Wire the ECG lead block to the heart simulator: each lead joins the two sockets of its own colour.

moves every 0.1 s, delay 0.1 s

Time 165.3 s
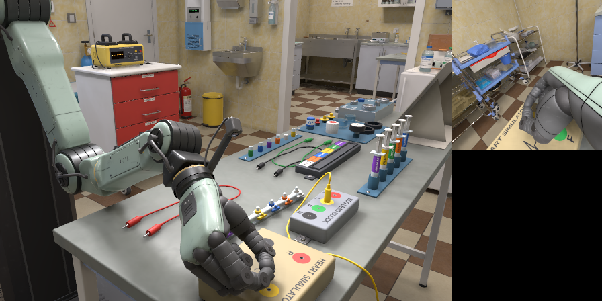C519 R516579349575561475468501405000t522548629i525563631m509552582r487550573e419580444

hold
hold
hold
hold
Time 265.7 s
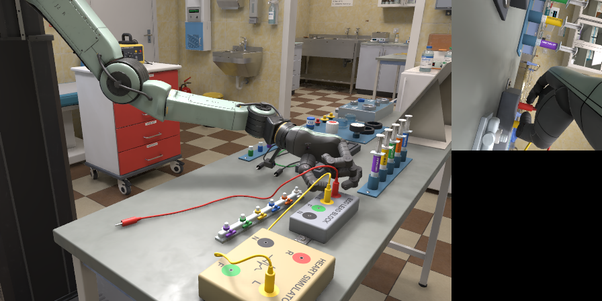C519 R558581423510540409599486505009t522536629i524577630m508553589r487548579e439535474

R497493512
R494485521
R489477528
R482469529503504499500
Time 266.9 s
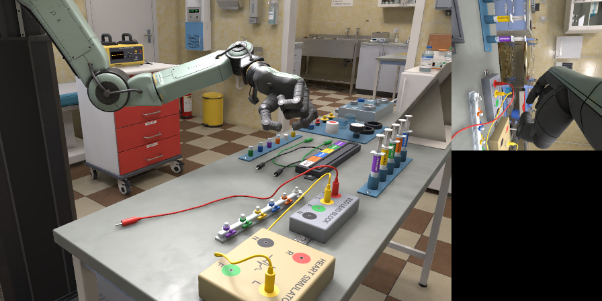C519 R529553441483563424591481464009t522536628i524576630m508553589r487549580e426542482

R459489491510517497500
R457491488510517497500
R456494486510516498500
R454497483509515498500
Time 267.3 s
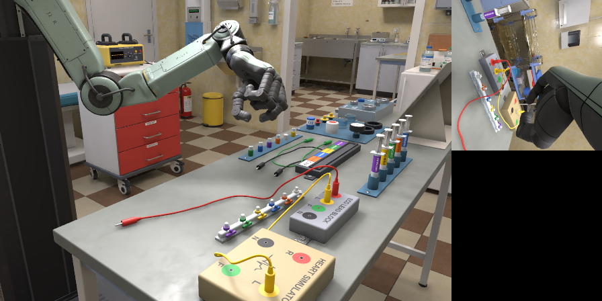C519 R510550438471575441579485441009t522536628i524576630m508553589r487549580e421544479

R453498481508514498500
R452501479507513498500
R451504476507512499500
R451507473506511499500
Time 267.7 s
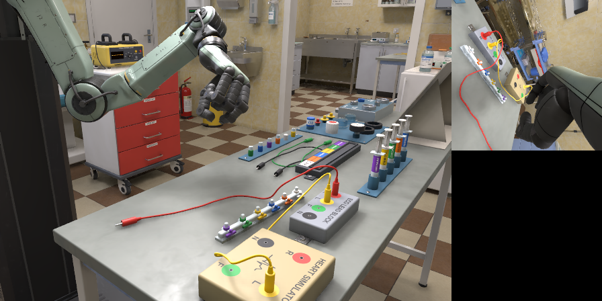C519 R489550431465583457566490426009t522536628i524576630m508553589r487549580e412548475

R451509471505509499500
R455510471503507499500
R460511472502505500500
R468511476
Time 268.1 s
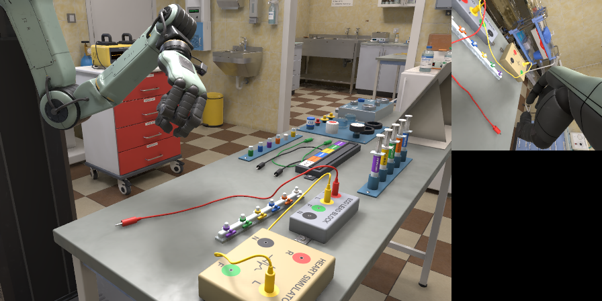C519 R468554419462587468557495418009t522536628i524576630m508553589r487549580e398551473

R476509481
R483507487
R489505491
R495502495
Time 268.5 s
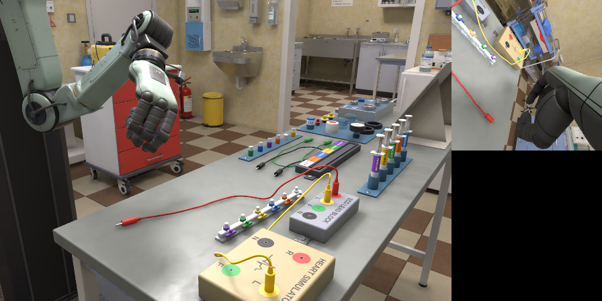C519 R458558411461587469556496417009t522536628i524576630m508553589r487549580e390552473

hold
hold
hold
R500504500e499504500
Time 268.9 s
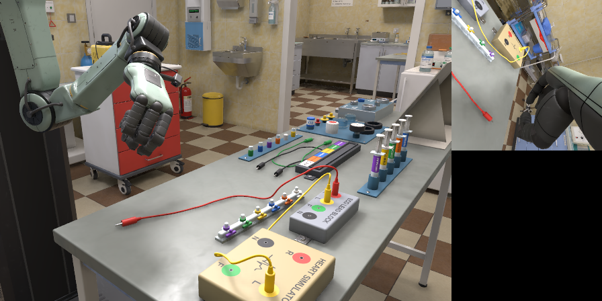C519 R458558410461587469556495417009t522536628i524576630m508553589r487549580e390552473

R500511500e499511500
R500518500e499518500
R500523500e498521501
R500525500e497521501
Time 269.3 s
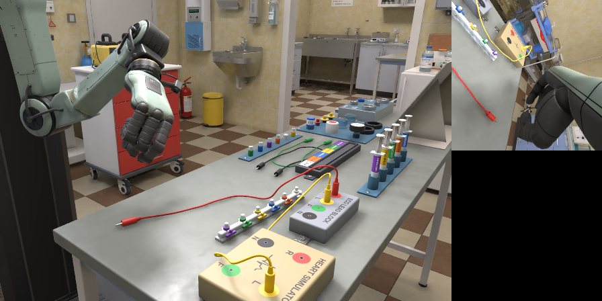C519 R458564410461587468556495417009t522536628i524576630m508553589r487549580e389559473

R500523500e498520501
R500520500e499520500
R500518500e500520500
R500519500e500520500
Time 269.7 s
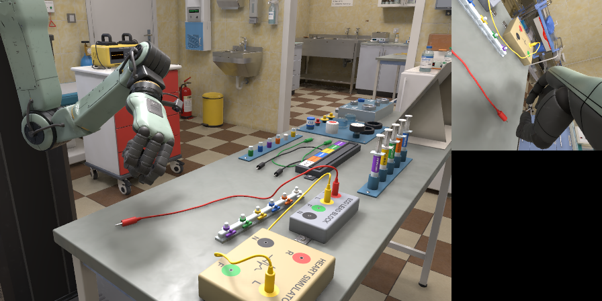C519 R458574410461587468556495417009t522536628i524576630m508553589r487549580e389568473

R500519500e500520500
R500519500e500520500
R500518500e501520500
R500514500e503520499
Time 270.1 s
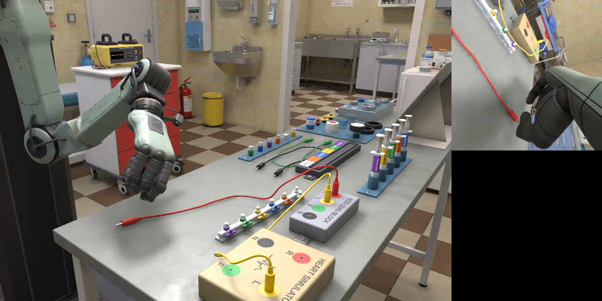C519 R458583410461587468556495417009t522536628i524576630m508553589r487549580e389577473

R500507500e503513499
hold
hold
hold
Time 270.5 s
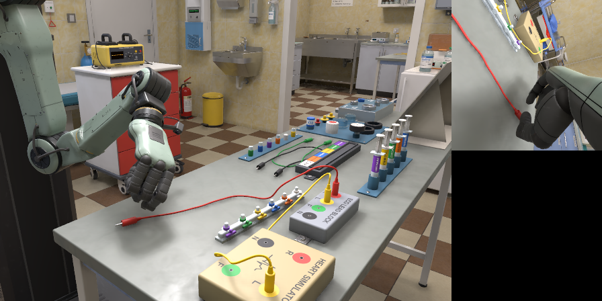C519 R458585410461587468556495417009t522536628i524576630m508553589r487549580e390580473

hold
R497508497
R493515494499501500500
R491517493
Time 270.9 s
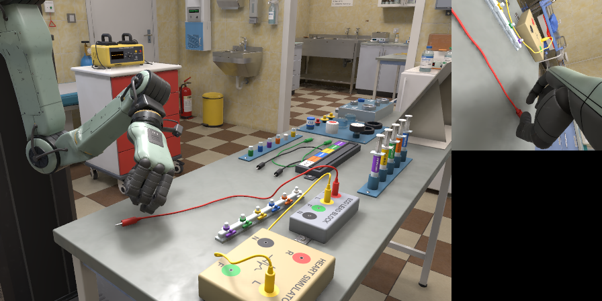C519 R456589409461586468556495417009t522536628i524576630m508553589r487549580e387580474

R492515494
R495512496
R497507497
hold
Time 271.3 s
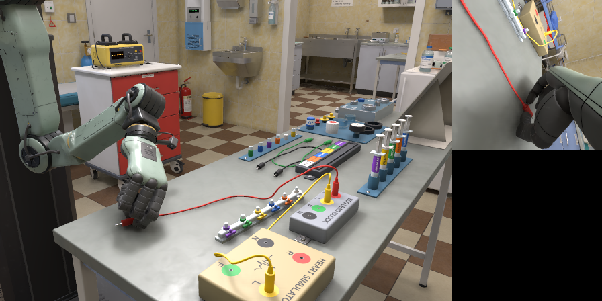C519 R454594407461586468555494417009t522537628i524576630m508553589r487549580e383580475

R499502500
Rt501500501
hold
Ri500499501
Rt500504501i500495501
Ri500495500
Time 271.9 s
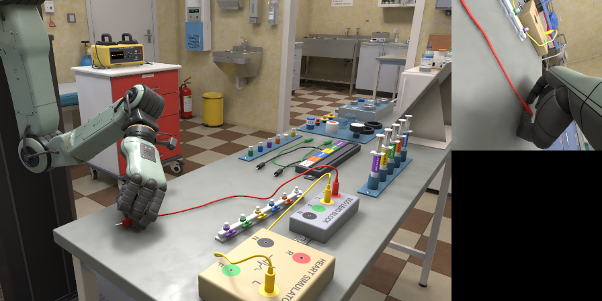C519 R454593407461586468555494417007t522538628i524575631m508553589r487549580e383580475

Ri501495500
R499503500t501502500i501495500
Rt501502500i501495500
Rt501503500i501495500
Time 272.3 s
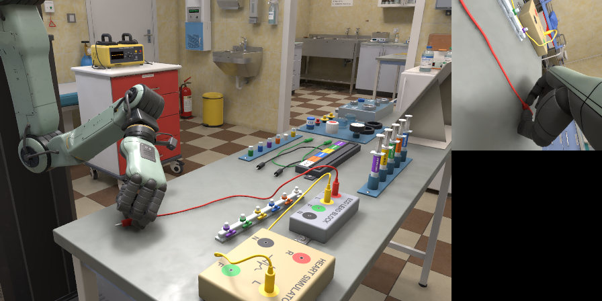C519 R454593407461586468555494417001t522541629i524570631m508553589r487549580e383580475

Rt500499500i500499500
R499502501t501503498i501496498m500500499r500500499
Rt501508495i501492495m500500496r500500496
Rt502511494i502489494
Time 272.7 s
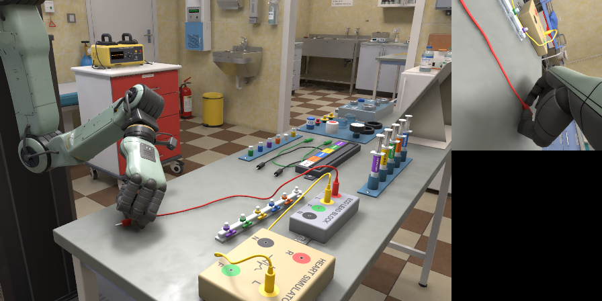C519 R454594407461586468555494417000t522542628i525569630m508553587r487549578e383580475

R500502500m500500496r500500496
Rt502512495i502488495m500500496r500500497
Rm500500496r500500497
Rm500500496r500501497
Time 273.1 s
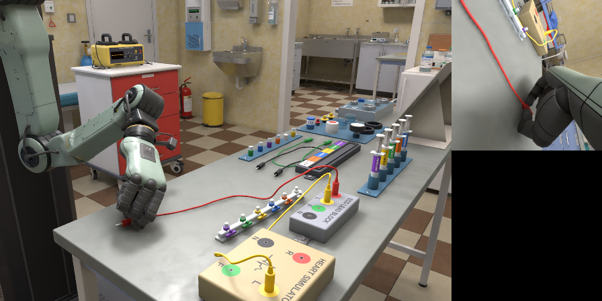C519 R454593407461586468555494417000t522542628i524569630m508553582r487549573e383580475

R500501500
R500496500500501499500t502510495i502491495m500500497r500501497
R500489500500501498500t502509495m500500497r500501497
R502479498500502496500t501506497i501495497m500501497r500501497
